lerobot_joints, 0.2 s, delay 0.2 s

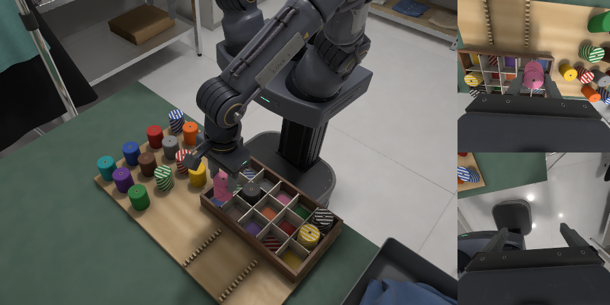R joints -10 -13 -13 121 -24 73 5, 281 -301 261, 0 0 -100, 0 -100 0, 110. L joints -4 34 -9 88 -17 58 10, 517 256 157, 1 -1 -100, 8 -100 1, 44. Torso joints 502. Base. Camera 806 611 780, -43 -49 -76, -75 66 -1
{"right_j1.pos": -10.1, "right_j2.pos": -13.4, "right_j3.pos": -12.7, "right_j4.pos": 121.0, "right_j5.pos": -24.1, "right_j6.pos": 72.9, "right_j7.pos": 5.1, "right_grip.pos": 100, "left_j1.pos": -4.5, "left_j2.pos": 33.8, "left_j3.pos": -9.4, "left_j4.pos": 87.6, "left_j5.pos": -17.0, "left_j6.pos": 58.4, "left_j7.pos": 10.1, "left_grip.pos": 40, "t1.pos": 501.7, "forward.pos": 0.0, "left.pos": 0.0, "turn_left.pos": 0.0}

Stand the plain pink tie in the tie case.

{"right_j1.pos": -10.1, "right_j2.pos": -13.4, "right_j3.pos": -12.7, "right_j4.pos": 121.0, "right_j5.pos": -24.1, "right_j6.pos": 72.8, "right_j7.pos": 5.1, "right_grip.pos": 100, "left_j1.pos": -0.3, "left_j2.pos": 20.7, "left_j3.pos": -12.1, "left_j4.pos": 105.3, "left_j5.pos": -19.7, "left_j6.pos": 52.1, "left_j7.pos": 5.5, "left_grip.pos": 35, "t1.pos": 501.7, "forward.pos": -0.1, "left.pos": 0.0, "turn_left.pos": 0.0}
